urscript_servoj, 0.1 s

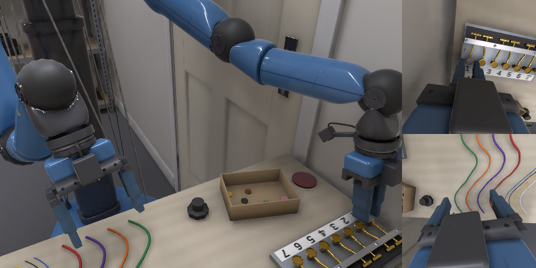R joints -12 19 118 0 -112 12, 559 -114 83, 41 9 -91, 2 -100 -9, 94. L joints 7 63 28 3 -82 -15, 775 294 38, 18 -3 -98, -13 -99 0, 21. Torso joints 549. Camera 916 -186 443, -70 50 -52, 58 81 0
servoj([-0.2090, 0.3266, 2.0565, 0.0010, -1.9519, 0.2090]) # right
rq_move(0) # right
servoj([0.1279, 1.1080, 0.4972, 0.0510, -1.4252, -0.2624]) # left
rq_move(198) # left
set_torso([0.549])

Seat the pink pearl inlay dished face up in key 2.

servoj([0.1274, 1.0909, 0.5629, 0.0492, -1.4733, -0.2506]) # left
